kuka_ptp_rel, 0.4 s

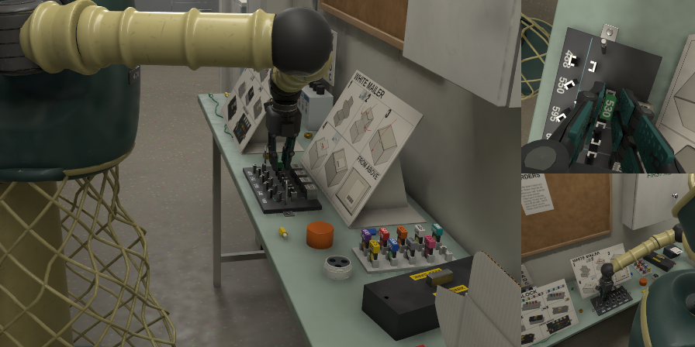R joints 94 4 69 110 88 60 -8, 491 246 912, -7 14 -99, 92 40 -1, 20. Torso joints 745. Camera 741 -1325 1532, -17 91 -38, 98 20 2

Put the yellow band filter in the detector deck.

PTP_REL {A1 1.54, A2 0.90, A3 1.23, A4 0.91, A5 1.78, A6 0.86, A7 -0.55}
